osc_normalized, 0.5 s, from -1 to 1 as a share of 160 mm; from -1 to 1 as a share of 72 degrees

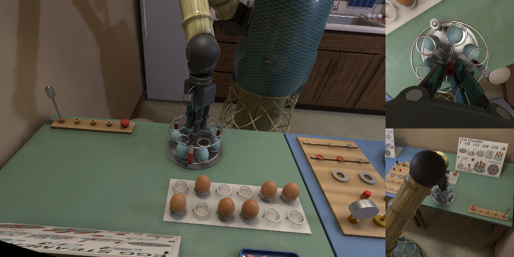R 677 -137 112, -1 0 -100, -35 -94 0, 17. Base. Camera 1211 59 541, -73 -28 -62, -41 91 6

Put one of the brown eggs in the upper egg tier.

[0.001, -0.002, -0.004, 0.000, 0.000, 0.000, 0.05, 0.000, 0.000, 0.000]
